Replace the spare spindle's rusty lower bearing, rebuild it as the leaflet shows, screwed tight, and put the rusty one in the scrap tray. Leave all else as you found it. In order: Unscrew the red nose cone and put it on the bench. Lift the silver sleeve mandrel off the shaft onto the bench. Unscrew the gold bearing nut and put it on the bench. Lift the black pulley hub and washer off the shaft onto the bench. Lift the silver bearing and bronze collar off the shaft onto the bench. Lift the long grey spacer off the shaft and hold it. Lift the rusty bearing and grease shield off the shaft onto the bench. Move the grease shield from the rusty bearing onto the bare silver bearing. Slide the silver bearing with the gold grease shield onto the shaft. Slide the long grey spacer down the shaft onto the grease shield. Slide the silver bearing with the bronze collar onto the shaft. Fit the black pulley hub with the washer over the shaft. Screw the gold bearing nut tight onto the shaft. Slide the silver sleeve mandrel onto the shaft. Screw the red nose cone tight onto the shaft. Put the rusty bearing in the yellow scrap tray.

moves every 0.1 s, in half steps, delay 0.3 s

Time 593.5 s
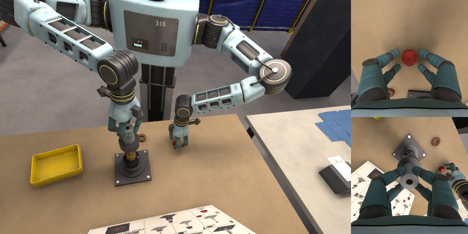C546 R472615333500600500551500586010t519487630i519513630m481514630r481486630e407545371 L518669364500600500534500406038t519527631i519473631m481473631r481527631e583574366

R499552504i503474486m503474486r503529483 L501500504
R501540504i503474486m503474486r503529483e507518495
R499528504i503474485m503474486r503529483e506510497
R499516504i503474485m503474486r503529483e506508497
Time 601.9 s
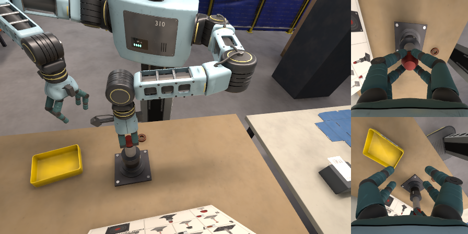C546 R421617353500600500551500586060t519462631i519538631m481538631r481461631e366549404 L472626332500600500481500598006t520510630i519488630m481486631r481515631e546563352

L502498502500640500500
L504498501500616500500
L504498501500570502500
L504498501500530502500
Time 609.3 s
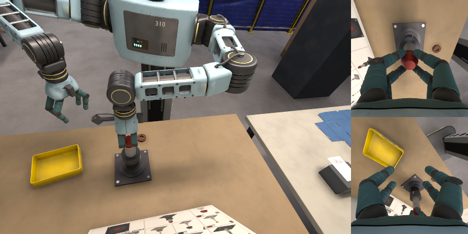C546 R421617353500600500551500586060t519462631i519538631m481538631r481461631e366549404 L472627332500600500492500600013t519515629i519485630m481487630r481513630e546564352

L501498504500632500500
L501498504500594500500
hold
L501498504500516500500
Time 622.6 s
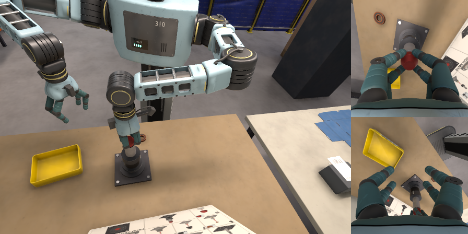C546 R421617353500600500551500586060t519462631i519538631m481538631r481461631e366548404 L472627332500600501537501407010t519512630i519486631m481486631r481513631e546561352

L503498504500640502500
L503498504500640502500
L503498504498640500500
L503498504498640500500
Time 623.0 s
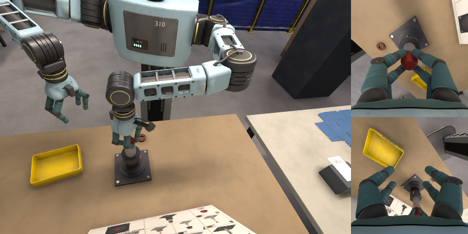C546 R421617353500600500551500586060t519462631i519538631m481538631r481461631e366548404 L472627332500600501457501410009t519512631i519487631m481486631r481513631e546562352

L503498504498640500500
L503498504500640502500
L503498504500640502500
L502498502500640502500e500500500
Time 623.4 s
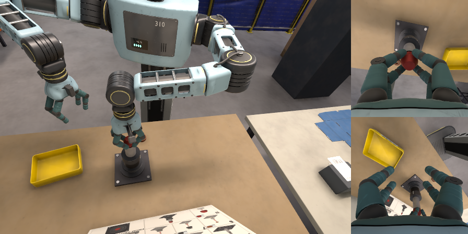C546 R421617353500600500551500586060t519462631i519538631m481538631r481461631e366548404 L472627332500600500404500472009t519512630i519487631m481486631r481513631e546563352

L502498502500640500500
L502498502500640500500
L502498502500640500500
L502498502500640502500
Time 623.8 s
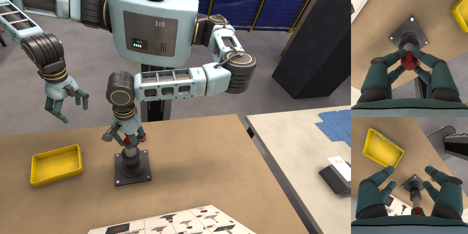C546 R421617353500600500551500586060t519462631i519538631m481538631r481461631e366548404 L472627332500600500415500552009t519512630i519487631m481486631r481513631e546564352

L502498502500640502500
L502498502500640502500
L502498502500640500500
L502498502500640500500
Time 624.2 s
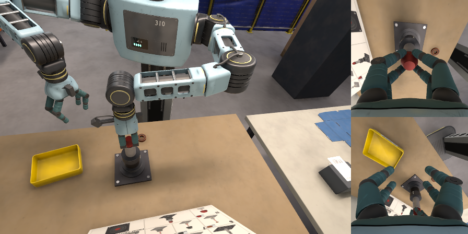C546 R421617353500600500551500586060t519462631i519538631m481538631r481461631e366548404 L472627332500600500481500598009t519512630i519487631m481486631r481513631e546564352

L502498502500632500500
L502498502500594500500
hold
hold
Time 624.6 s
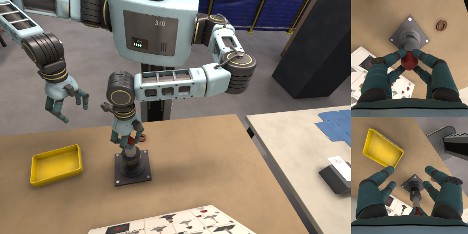C546 R421617353500600500551500586060t519462631i519538631m481538631r481461631e366548404 L472627332500600500560500580009t519512630i519487631m481486631r481513631e546565352

Lt499493498i500512495m500512496r500488495
hold
Lt500495498i500509496m500509496r500491496
L502498502500498500500t500498499i500503499m500503499r500496499
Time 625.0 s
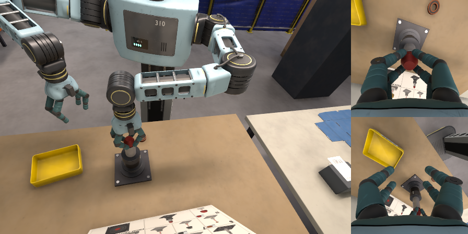C546 R421617353500600500551500586060t519462631i519538631m481538631r481461631e366548404 L472627332500600500587500549009t519512630i519487631m481486631r481513631e546565352

L502498502500494500500t500501500i500499500m500499500r500501500
L502498502500492500500t500503500i500497500m500497500r500503500
L502498502500484500500t500504500i500495500m500495500r500505500
L502498502500448500500t499509500i500491500m500491500r500509500
L503498504500406500500t499510500i500491500r500509500e498494500
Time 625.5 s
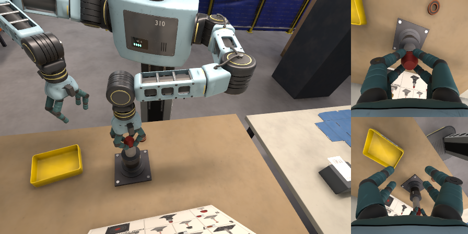C546 R421617353500600500551500586060t519462631i519538631m481538631r481461631e366548404 L472627332500600500586500551013t519514631i519485631m481484631r481515631e546565352

L503500504500376500500t499506500i500495500m500496500r500505500
L503500504500364500500t500501500i500499500r500501500
L502500502500362500500m500501500
L502498502500360500500
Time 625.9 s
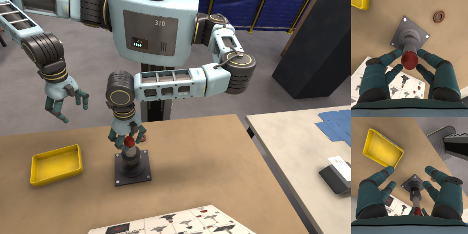C546 R421617353500600500551500586060t519462631i519538631m481538631r481461631e366548404 L472627332500600500563500577031t519524631i519477631m481476631r481523632e546565352

L502498502498360500500
L502498502498360500500
Re502500500 L502498502498362500500e498494500
L502498502500362500500
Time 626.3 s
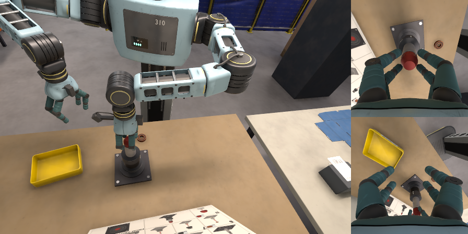C546 R421617353500600500551500586060t519462631i519538631m481538631r481461631e366548404 L472627332500600501486499599030t519523631i519477631m481477631r481524631e546564352

L502500502500362500500
L503498504500360500500
L503500504500360500500
L503500504500360500500
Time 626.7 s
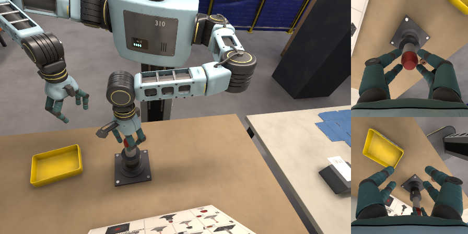C546 R421617353500600500551500586060t519462631i519538631m481538631r481461631e366548404 L472627332500600500418500557030t519523631i519477631m481477631r481523631e546563352

L502500502500362500500
L502500502500362498500
L502498502500362498500
L500498502500360500500e498494500
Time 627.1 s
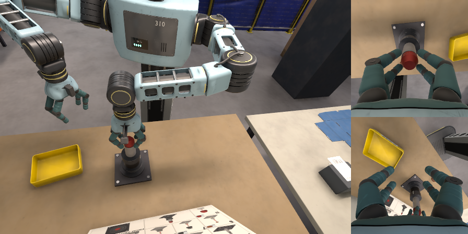C546 R421617353500600500551500586060t519462631i519538631m481538631r481461631e366548404 L472627332500600500403500477030t519523631i519477631m481477631r481523631e546563352

L500498502500360500500
L502498502500360500500
L502498502500362500500
L502498502500368500500
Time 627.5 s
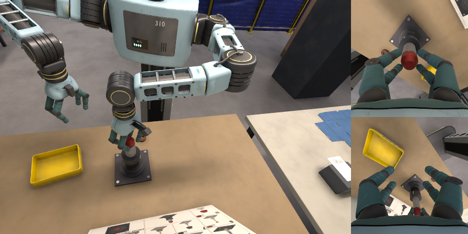C546 R421617353500600500551500586060t519462631i519538631m481538631r481461631e366548404 L472627332500600500451500413030t519523631i519477631m481477631r481523631e546563352

L502500502500408500500
L502500502500452500500
hold
hold
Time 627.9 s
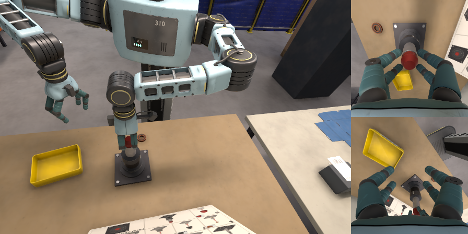C546 R421617353500600500551500586060t519462631i519538631m481538631r481461631e366547404 L472627332500600500529500404030t519523631i519477631m481477631r481523631e546562352

L503498504500500500500
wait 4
Lt500489500i500512500m500512500r500487500
hold
Li500508499m500508499r500494499
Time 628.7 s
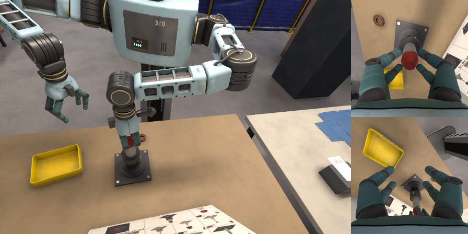C546 R421617353500600500551500586060t519462631i519538631m481538631r481461631e366547404 L472627333500600500541500409030t519523631i519477631m481477631r481523631e546562352

Lt500497499i500506498m500506498r500493497
Lt500493497i500512495m500512495r500487494
Lt500490495i500517492m500518492r500481492
L502498502500524500500r500482492
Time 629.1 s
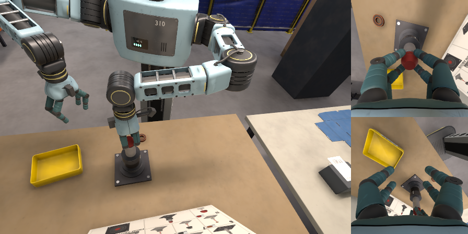C546 R421617353500600500551500586060t519462631i519538631m481538631r481461631e366547404 L472627332500600500541500409014t519515632i519485632m481484632r481516632e546562352

L502498502500568500500
L502498502500608500500
L502498502498630500500
L502498502498636500500e498494500
L502498502500638500500
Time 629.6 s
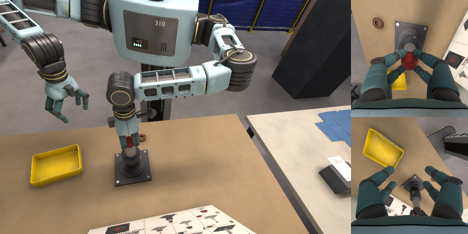C546 R421617353500600500551500586060t519462631i519538631m481538631r481461631e366547404 L472627332500600501528500404011t519513630i519487631m481486631r481514631e546562352

L502496502500638500500
L502498502500638500500
L502498502500638500500
L502496502500638500500
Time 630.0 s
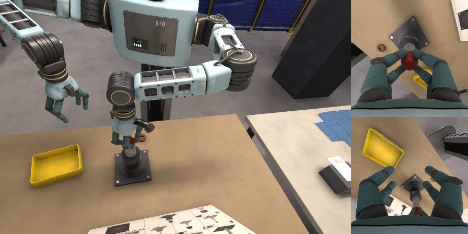C546 R421617353500600500551500586060t519462631i519538631m481538631r481461631e366548404 L472627332500600500452500412010t519513630i519487630m481486631r481514631e546562352

L502496502500638500500
L502496502500638502500
L502498502500638502500
L502498502500638502500
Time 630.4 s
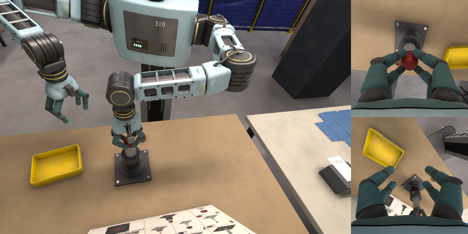C546 R421617353500600500551500586060t519462631i519538631m481538631r481461631e366548404 L472627332501600500403501476010t519513630i519487630m481486631r481514631e546563352

L500498502500638500500
L500496502500638500500
L502496502500638500500
L502496502500638502500
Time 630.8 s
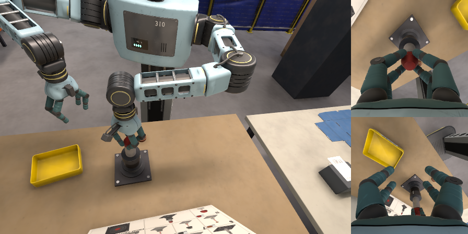C546 R421617353500600500551500586060t519462631i519538631m481538631r481461631e366548404 L472628332500600500416500555010t519513630i519487630m481486631r481514631e546564352

L503496504500628502500
L503496504500612502500
L503496504500592500500
L501496504500578500500i500516493m500512494
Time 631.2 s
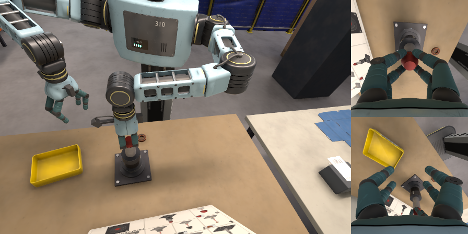C546 R421617353500600500551500586060t519462631i519538631m481538631r481461631e366548404 L472628332500600500483500599010t520513630i519487630m481487631r481515631e546564352

L501496504500568500500e498496500
L501496506500560500500
L501494506500546500500
L501494508
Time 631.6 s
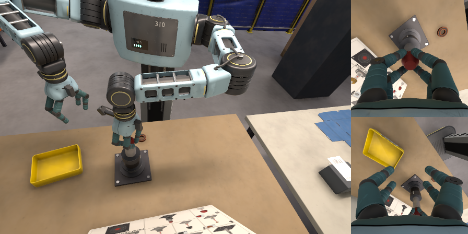C546 R421617353500600500551500586060t519462631i519538631m481538631r481461631e366548404 L472628332500600500541500591007t522509629i519487630m481492629r481513630e546565352

hold
hold
hold
Rt500505500i500495500m500495500r500505500 Lt496502500i500513494m500501497r500490495
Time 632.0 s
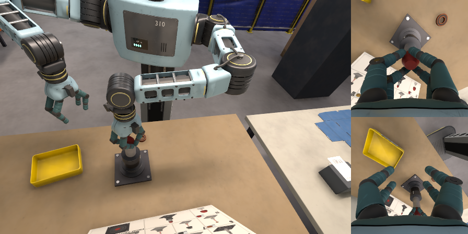C546 R421617353500600500551500586060t519462631i519538631m481538631r481461631e366547404 L472628331500600500563500578004t524505627i519485631m481497628r481511630e546564352

Lt496512503i500499499m500487502r500505500
Rt500505500i500495500m500495500r500505500 Lt496525504i500483501m500471504r500521502
Rt500504500i500495500m500495500r500505500 Lt495526504i500478501m500466504r500527502
Rt500502500i500497500m500497500r500503500 Lt496527501i500478500m500465502r500524501
Rt500506499i500491499m500491498r500509499 Lt498514500i500488500m500482500r500513500
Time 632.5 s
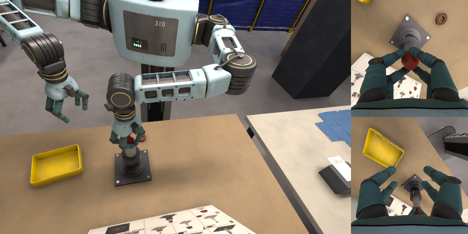C546 R421617353500600500551500586052t519466631i519535631m481534631r481465631e366547404 L473628332500600500564500577010t524509628i519483630m481495627r481512629e546564352

Rt500503500i500497500m500496500r500503500 Lt499506500i500496500m500494500
Rt500507499i500491499m500490499r500510499 Lr500501500
R511504504t500498501i500502501m500503501r500498501 L502492502t500499500m500502500
R522514509t500497500 L503476504
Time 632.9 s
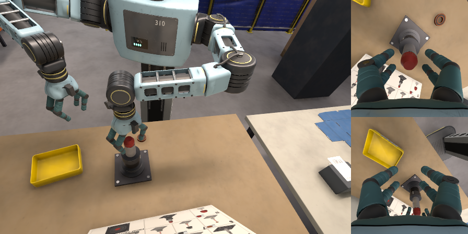C546 R421617353500600500551500586041t519471631i519529630m481528631r481471631e366547404 L472627333500600500565500576061t519539631i519462631m481460631r481538631e546564352

R541530515 L509454505498488500500
R564550520 L523430504500468500500
R584566527r500499500 L550426508500444500500
R596574529 L583438511500420500500
